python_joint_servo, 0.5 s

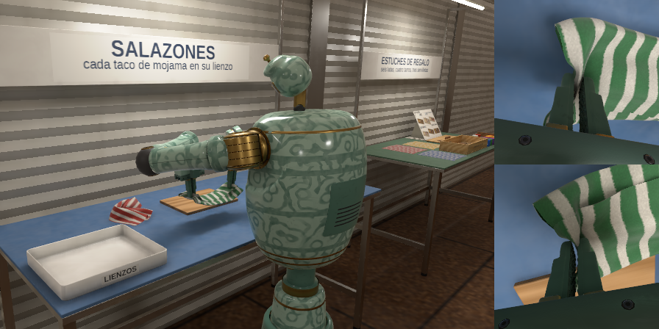R joints 52 12 -38 93 156 160 -23, 484 -94 138, 0 11 -99, -2 99 11, 5. L joints 80 31 -81 95 114 -106 97, 481 112 138, 0 -10 -99, 2 -99 10, 8. Torso joints 403. Base. Camera -804 1007 643, 71 -66 -24, -68 -74 2
right.servo_j([0.910, 0.208, -0.669, 1.615, 2.720, 2.794, -0.403])
right.gripper.move(0.005)
left.servo_j([1.403, 0.534, -1.418, 1.652, 1.993, -1.845, 1.701])
left.gripper.move(0.008)
torso.move(0.403)
base.move(0.000, 0.000, 0.000)

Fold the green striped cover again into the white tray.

right.servo_j([0.911, 0.208, -0.670, 1.613, 2.719, 2.794, -0.404])
right.gripper.move(0.000)
left.servo_j([1.403, 0.534, -1.418, 1.651, 1.993, -1.846, 1.701])
left.gripper.move(0.006)
base.move(-0.003, 0.135, -0.005)
